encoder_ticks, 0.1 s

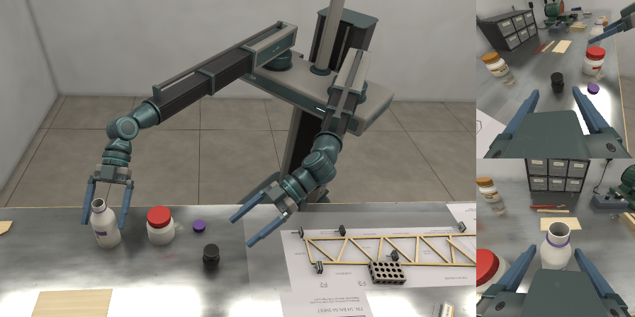R joints -5 199 202 36 -45 -46, 1010 14 80, 67 47 -57, 58 -82 0, 79. L joints 18 90 95 46 -46 -57, 802 284 95, 82 -28 -50, -33 -94 -1, 68. Torso joints 722. Camera 1209 564 772, -59 -45 -67, -65 75 6
1990,199,202,2460,1541,1525,79,2252,90,95,2569,1522,1403,68,722

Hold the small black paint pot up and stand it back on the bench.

1990,199,203,2459,1542,1525,80,2252,90,95,2569,1522,1403,68,722
